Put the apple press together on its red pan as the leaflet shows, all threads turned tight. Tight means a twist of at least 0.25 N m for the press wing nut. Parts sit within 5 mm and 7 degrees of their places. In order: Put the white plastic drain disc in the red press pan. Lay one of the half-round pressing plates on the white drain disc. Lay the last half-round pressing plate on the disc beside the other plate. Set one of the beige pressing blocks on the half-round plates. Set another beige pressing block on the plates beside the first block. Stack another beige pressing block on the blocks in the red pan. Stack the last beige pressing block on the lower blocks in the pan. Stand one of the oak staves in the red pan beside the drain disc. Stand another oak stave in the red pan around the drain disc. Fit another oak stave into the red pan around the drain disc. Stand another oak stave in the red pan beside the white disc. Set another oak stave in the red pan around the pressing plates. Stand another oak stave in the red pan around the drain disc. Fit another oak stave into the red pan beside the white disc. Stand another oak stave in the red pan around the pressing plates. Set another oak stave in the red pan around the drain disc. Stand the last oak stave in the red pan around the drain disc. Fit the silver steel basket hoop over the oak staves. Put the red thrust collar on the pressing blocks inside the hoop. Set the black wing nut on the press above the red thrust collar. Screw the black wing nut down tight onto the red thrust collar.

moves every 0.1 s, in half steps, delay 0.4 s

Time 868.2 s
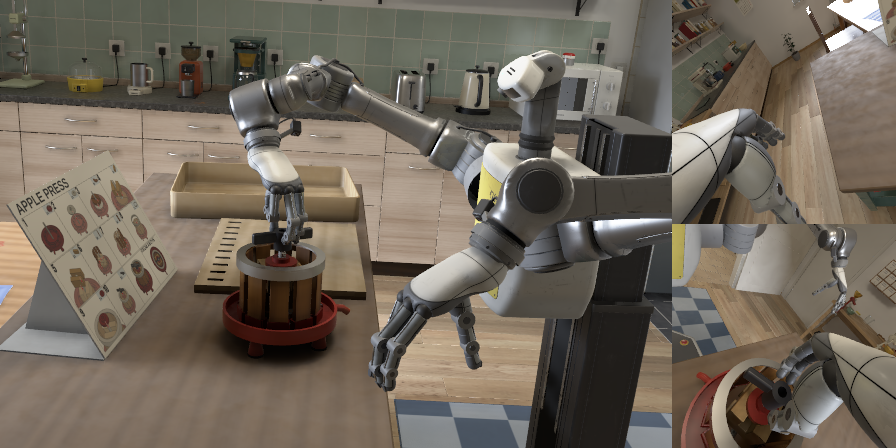C518 R482602559499600500550501413044t514520634i526581636m507581636r489544571e498551660 L532603443500600500592500538104t509510633i525388635m506387635r489387631e645552462

R531502465
R525502473
R516502485
hold
hold
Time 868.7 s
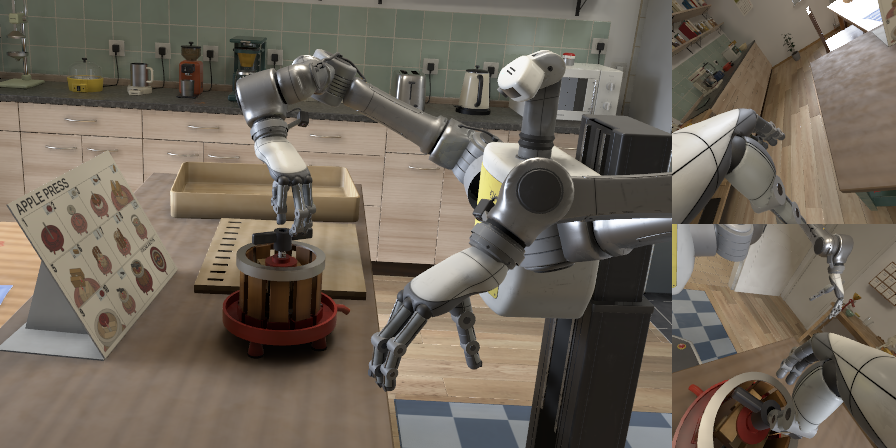C518 R487598553500600500550500413044t514520634i526581636m507581636r489544571e499547655 L532603443500600500592500538104t509510633i525388635m506387635r489387631e646552462

hold
Rt500503501i501504500
Rt503519500i502524498m500513502r500499507
Rt508548493i503545490m499537502r498509536
Rt514569475i502559476m498562491r494553557
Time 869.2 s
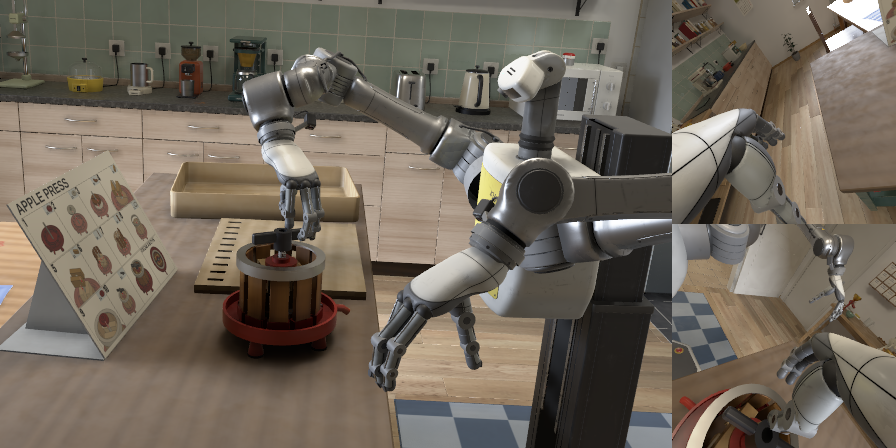C518 R489598550500600500550500413044t514520634i525581636m507581636r489544571e499547653 L532603443500600500592500538104t509510633i525388635m506387635r489387631e645552462

Rt513560470i501543476m498562477r492601532
Rt509538472i500522484m498537480r494599493
Rt504515487i500510491m499515488r498557474
Rt501504496i499501500m500502498
Rt499493502i493477519m499476514r500495505
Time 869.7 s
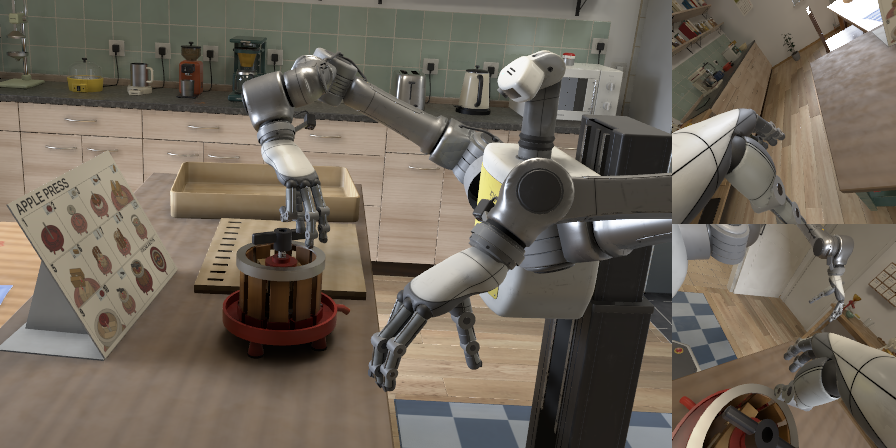C518 R489598550500600500550500413041t524579621i528638620m506635633r485575626e499547653 L532603443500600500592500538104t509510633i525388635m506387635r489387631e645552462

Rt496477499i489442531m499425516r502453524
Rt494458490i492416522m501398479r506405506
Rt494454484i497431507m503422449r507406462
Rt497471482i502457497m502468453r505444446
Rt499490488r502485465
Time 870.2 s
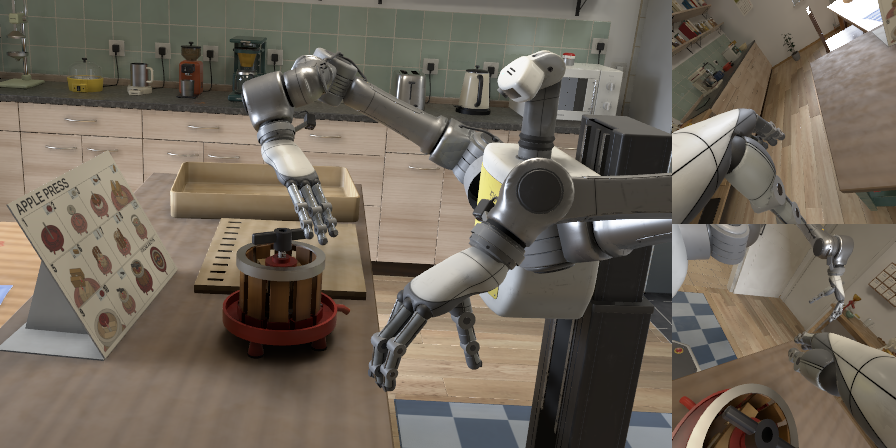C518 R489598550500600500550500413024t529600603i523638622m504642628r481649613e499547653 L532603442500600500592500538104t509510633i525388635m506387635r489387631e645552462

Rt500498496m500499494
Rt500499498i500499500r501500494
R489510494r500501495
R467522483i500499500
R446532485r500500499
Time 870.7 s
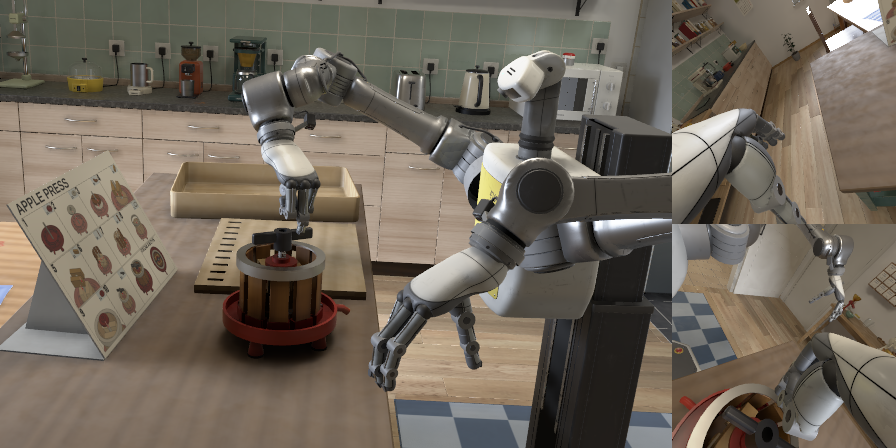C518 R489598550500600500550500413000t522548588i519553635m506547582r489543577e499547653 L532603443500600500592500538104t509510633i525388635m506387635r489387631e645552462

R432532497e485534474
R434524526e490526497
R444514556e494518525
R470506577e500510554
R500504587e507500575
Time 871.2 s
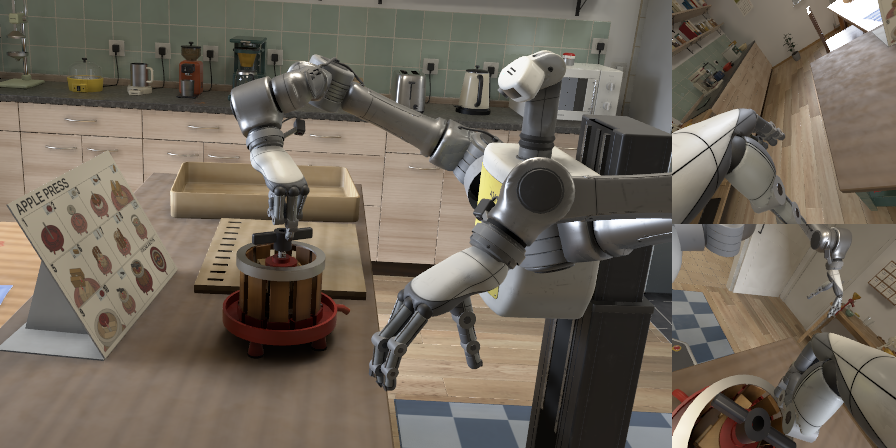C518 R483602548501600500550500413000t523548587i519551634m506547581r489544571e497551649 L532603442500600500592500538104t509510633i525388635m506387635r489387631e645552462

R534504578
R566502556
R582502523i499501500e519478544
R587502487e513476510
R573504452e503478472
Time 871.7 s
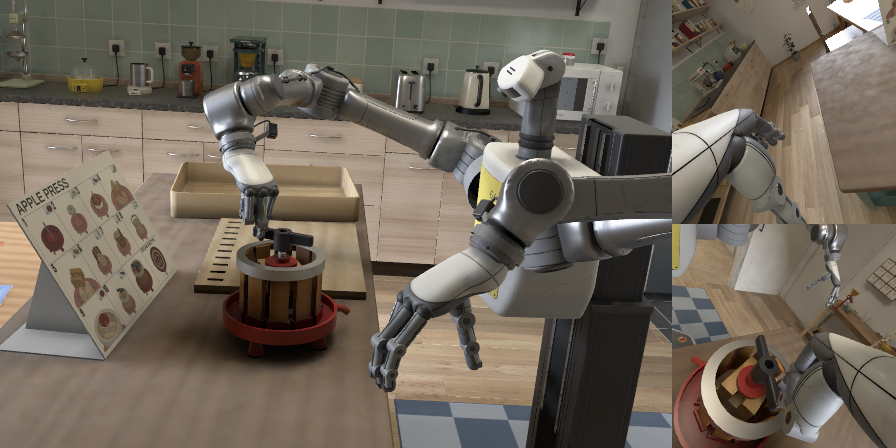C518 R472605564500600499550499413000t523548587i519551634m506547581r489543572e497555663 L532603442500600500592500538104t509510633i525388635m506387635r489387631e646552462

R548504426e492486440
R512504417e486500422
R476504418e482516417
R445502440e484524428
R424502468i499504501e485528446
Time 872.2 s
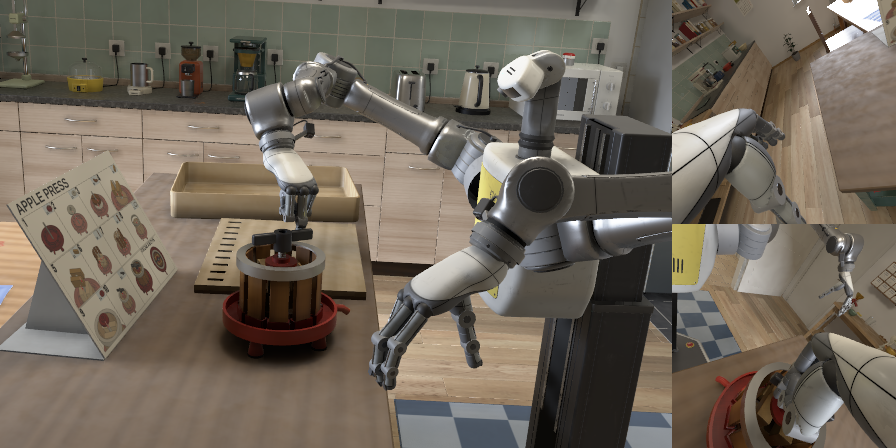C518 R491606563500600500550500413000t522547587i519549634m506547581r489543572e499549664 L532603443500600500592500538104t509510633i525388635m506387635r489387631e645552462

R421502506e488528476
R429504539i499505501e493524510
R452502569e497514540
R483502584i499505502e504504568
R521502583i499506502e512494578
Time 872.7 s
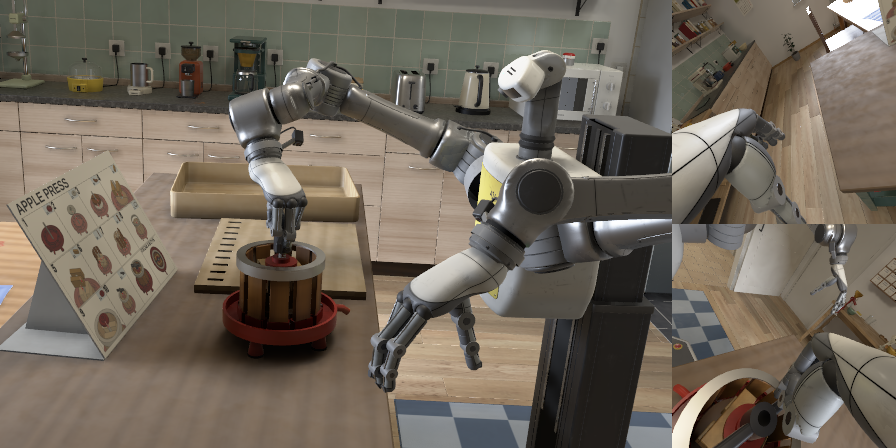C518 R480606548501600500550500413000t522547587i519550634m506547581r489543572e495555649 L532603442500600500592500538104t509510633i525388635m506387635r489387631e645552462

R553502569i499503501e519486579
R576502539i499501500e520480557
R586502504e515476526
R581504468i500498499
R561504438
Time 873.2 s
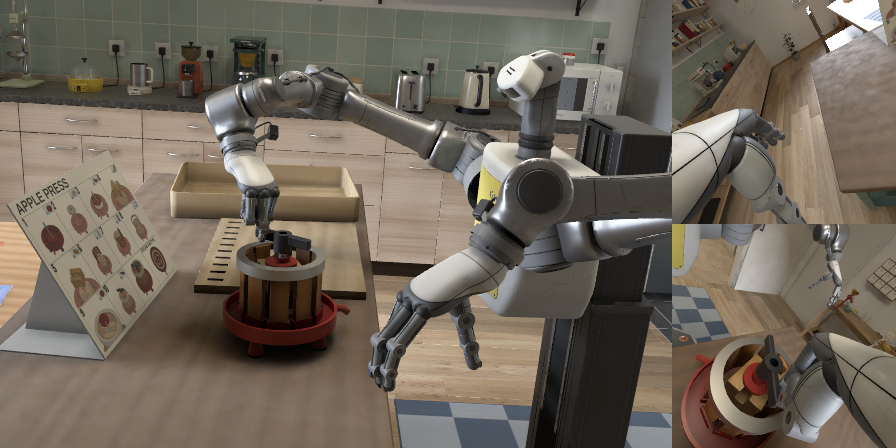C518 R474606565500600499550499413000t523548587i518556636m506547581r489543572e497555666 L532603443500600500592500538104t509510633i525388635m506387635r489387631e646552462

R529504420
R494504414e485504416
R459504427e485514419
R433502453e486524435
R420502488i499505501e487530463
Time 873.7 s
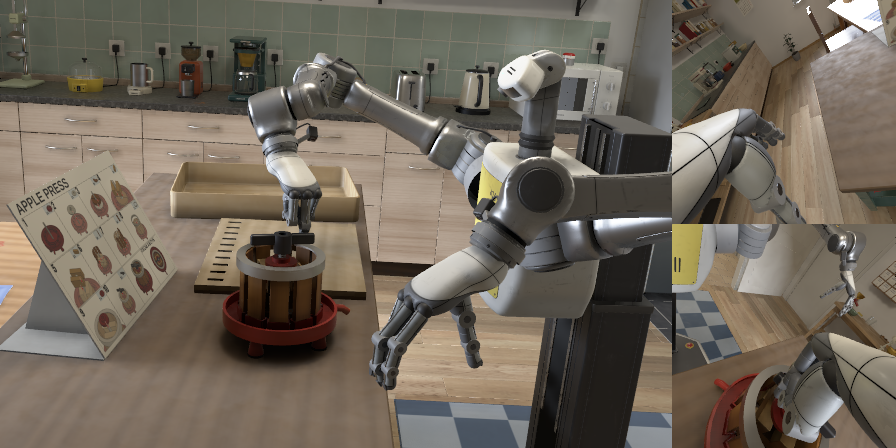C518 R492607561500600500550500413000t522547587i519550634m506547581r489543572e498551662 L532603443500600500592500538104t509510633i525388635m507387635r489387631e645552462

R419502525e490526493
R438502556i499505501e495518526
R469502579i499506501e502508558
R504502585e508498576
R539502579i499505501e517490582
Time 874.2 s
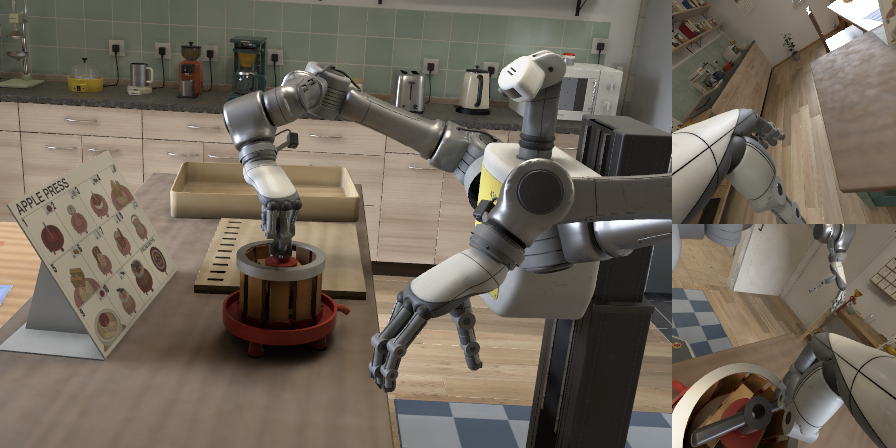C518 R478607548501600500550500413000t522547587i519551634m506547581r489543572e495556649 L532603442500600500592500538104t509510633i525388635m506387635r489387631e645552462

R567502554e519484569
R583502522e518478543
R584504485
R571506451
R545504426i499506501
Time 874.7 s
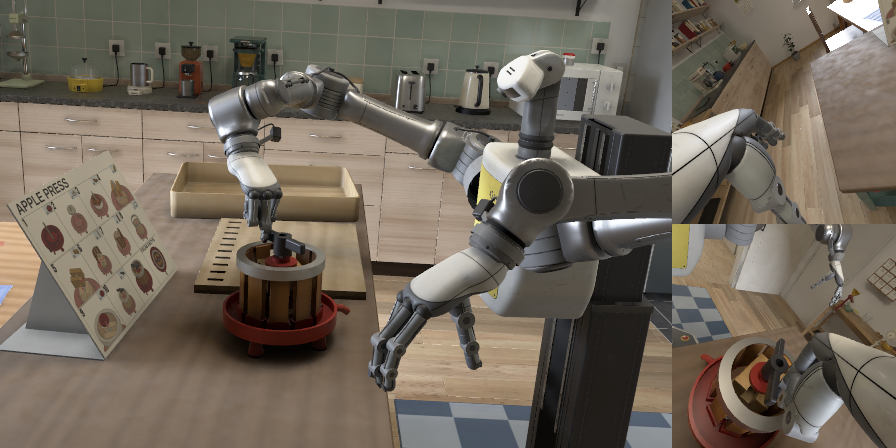C518 R476608567500600499550499413000t522548587i518553635m506547581r489543572e498555667 L532603443500600500592500538104t509510633i525388635m506387635r489387631e646552462

R511504414e487496420
R475504419i499507502
R444502438
R424502471
R418502507i499504500e491526478
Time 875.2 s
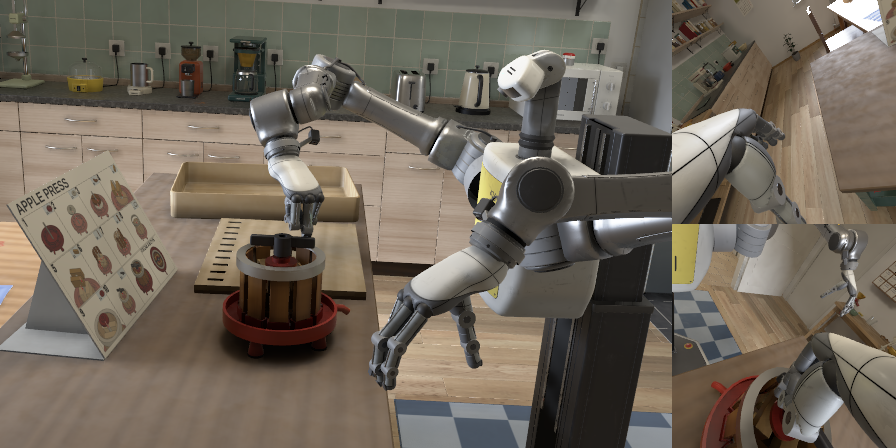C518 R492608558500600500550500413000t522548587i519552634m506547581r489543572e498551660 L532603443500600500592500538104t509510633i525388635m506387635r489387631e645552462

R430502540i499502500e496516509
R453502570e499510542
R485502584e506502569
R521502585i499501500e512494581
R554502568i499503500e518486576
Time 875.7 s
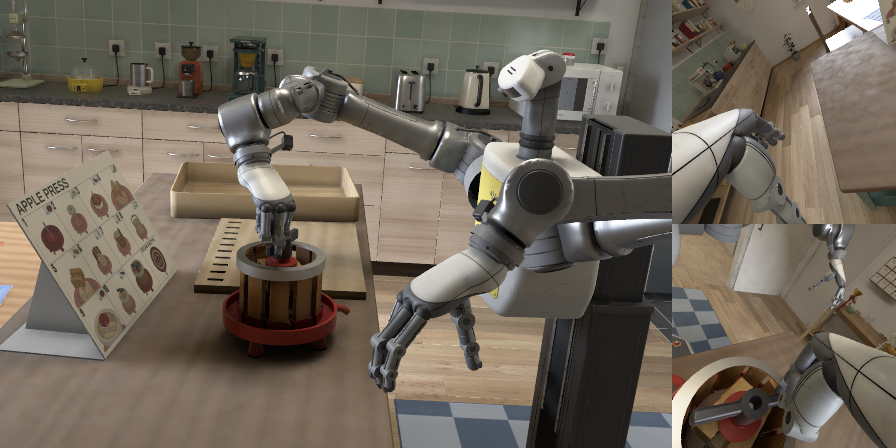C518 R475608550501600500550500413000t523548587i518556636m506547581r489543572e495557650 L532603442500600500592500538104t509510633i525388635m506387635r489387631e645552462

R579502538e520480557
R586502501e515476524
R579502467
R558504438
R530504423
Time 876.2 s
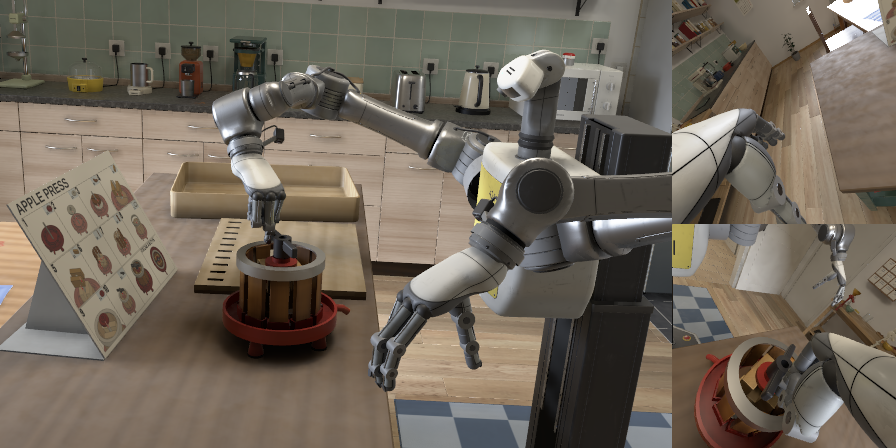C518 R478609568500600499550500413000t523548587i518553635m506547581r489543572e498555669 L532603443500600500592500538104t509510633i525388635m506387635r489387631e646552462

R503504425i499506501e488500429
R482502437i499507501
R480502460
R490502483i498507501
hold
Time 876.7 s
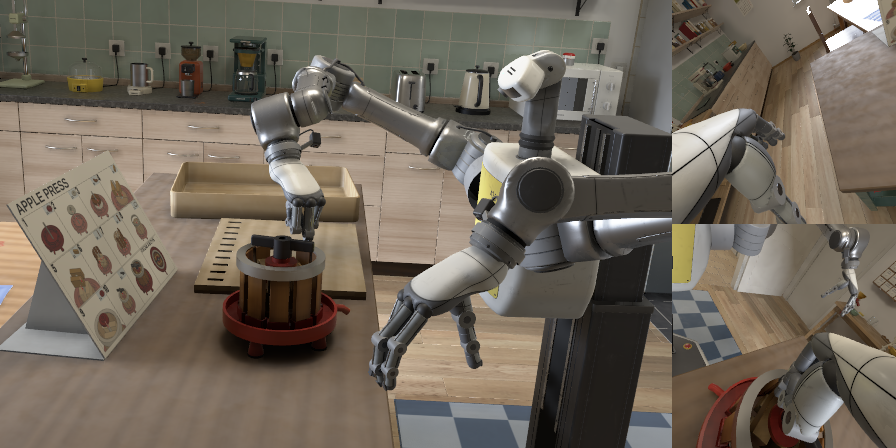C518 R492609557500600500550500413000t523548587i518552635m506547581r489543572e497552658 L532603443500600500592500538104t509510633i525388635m506387635r489387631e645552462

R502500501
Ri499506501
R492502497
R478502489
R468502486
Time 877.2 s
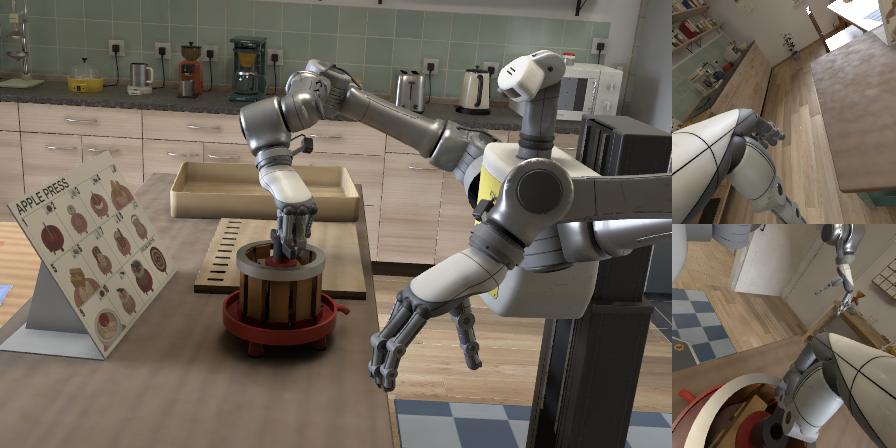C518 R489609549501600500550500413000t523548587i518554635m506547581r489543572e496553653 L532603443500600500592500538104t509510633i525388635m506387635r489387631e645552462

R464502488
R466502495
R470502503i499504501e498506489
R475500507
R481500509i499503500
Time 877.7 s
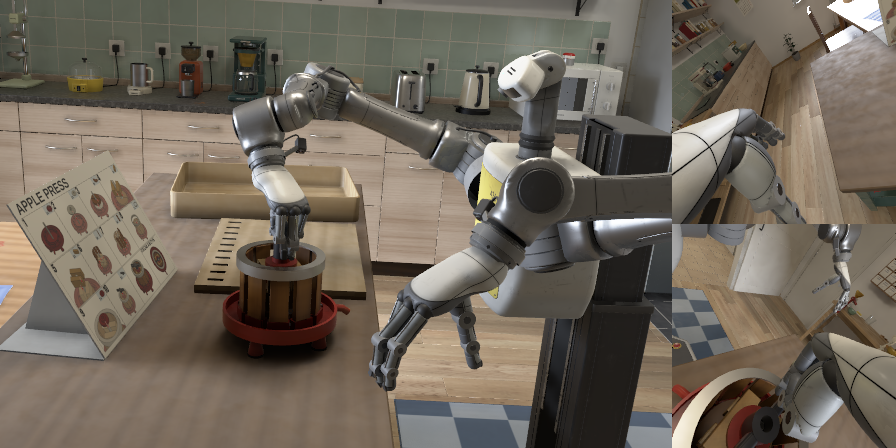C518 R483609547501600500550500413000t523548587i518555635m506547581r489543572e495556649 L532603442500600500592500538104t509510633i525388635m506387635r489387631e645552462

R486502509
R487502508
Ri500499499
Ri500498499
R500500503i500498499
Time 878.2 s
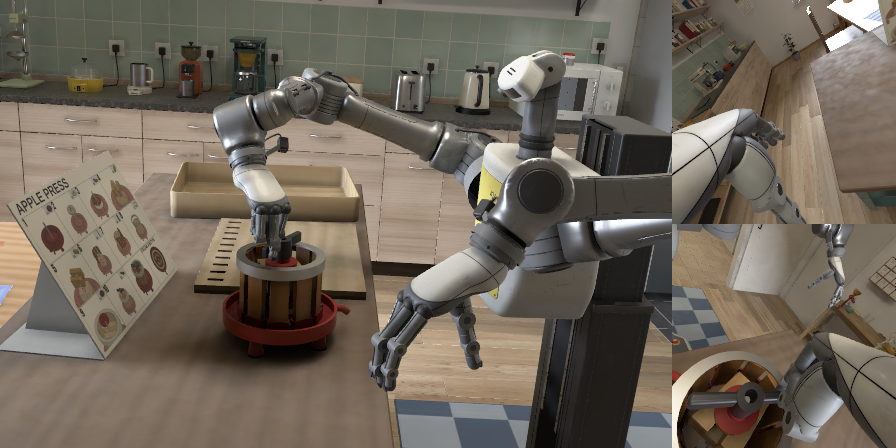C518 R477609548501600500550500413000t523548587i518558636m506547581r489543572e495557648 L532603442500600500592500538104t509510633i525388635m506387635r489387631e646552462

Ri500498499
Ri500498499
R503502502
R510502497i500498499
R515500496i500498499
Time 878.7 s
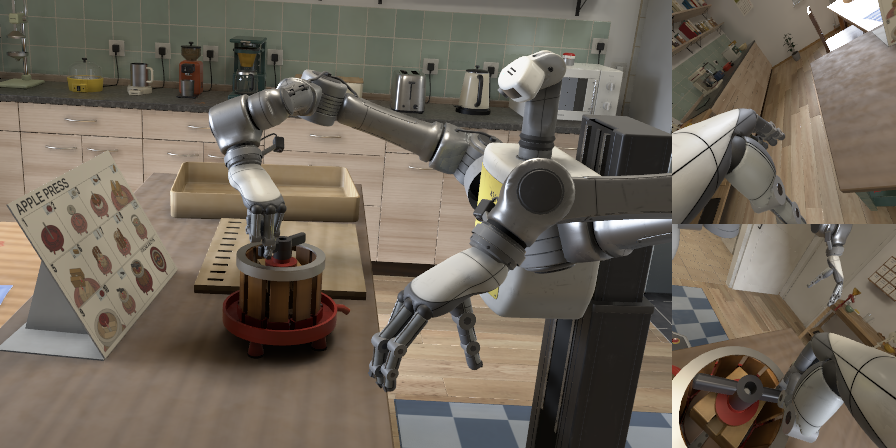C518 R475609549501600500550500413000t523548587i518556636m506547581r489543572e494558648 L532603442500600500592500538104t509510633i525388635m506387635r489387631e645552462

R518500496i500499499
R515500496
Ri500501500
Ri500501500
Ri500501500
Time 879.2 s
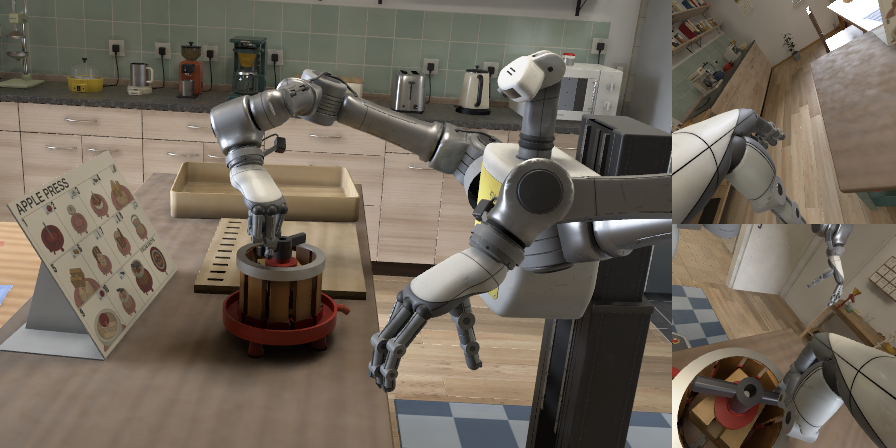C518 R477609548500600500550500413000t523548587i519551634m506547581r489543572e495557648 L532603442500600500592500538104t509510633i525388635m506387635r489387631e645552462

Ri500501500
R504500501i500501500
R506498499
R506498499i500501500
R507498500
R507488500
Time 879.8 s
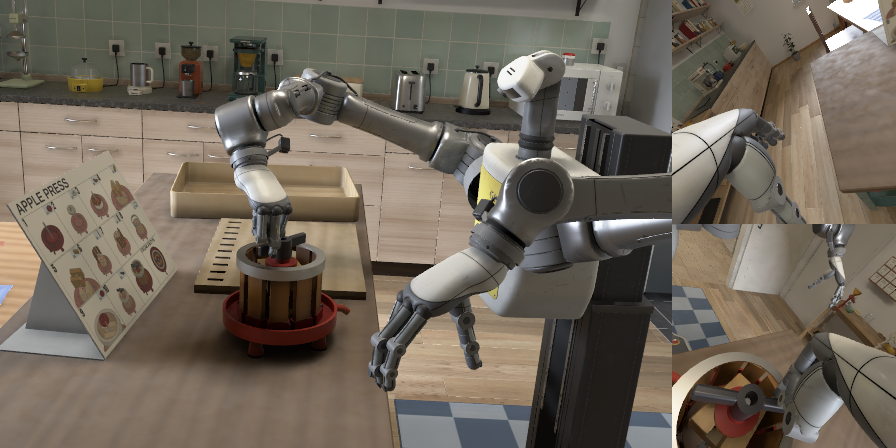C518 R478609547500600500550500413000t522547587i519549633m506547581r489543572e495557648 L532603442500600500592500538104t509510633i525388635m506387635r489387631e646552462

R504470501
R502450504i499503501e509472494
R501432508e514464495
R501420523i500502501e515462506
R501418546i500502501e515466526
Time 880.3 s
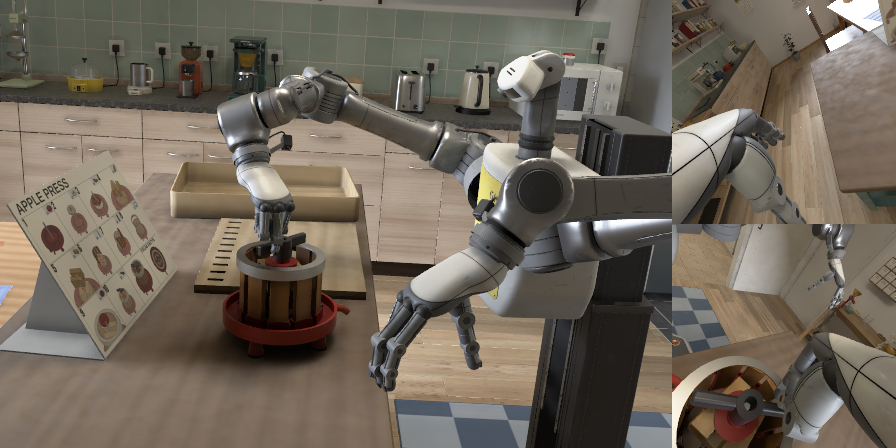C518 R479607547500600500550500413000t522547587i519549633m506547581r489543572e495556648 L532603442500600500592500538104t509510633i525388635m506387635r489387631e646552462

R498428570e516472549
R495448594e516482569
R495466608e517492582
R497480612e519500586
R498490603e518504576
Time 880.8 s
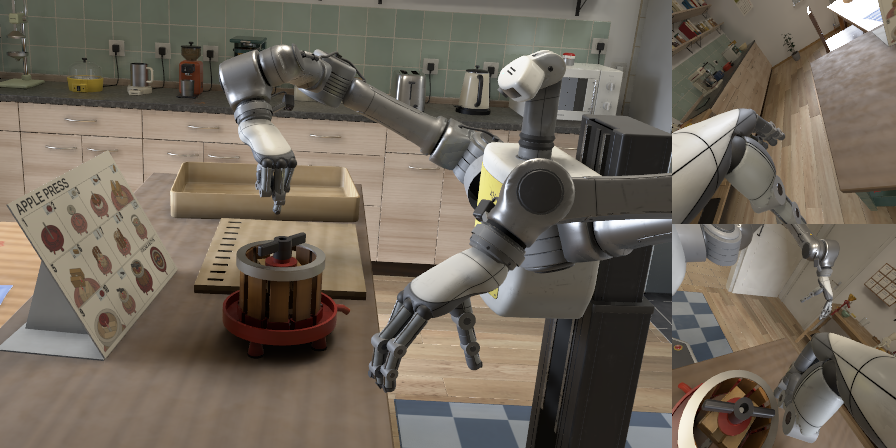C518 R479587556500600500550500413000t522548587i519551634m506547581r489543572e499546654 L532603442500600500592500538104t509510633i525388635m506387635r489387631e645552462

R498496590e517506565
R496500572e514506548
R499502552
R502504531
R500502513
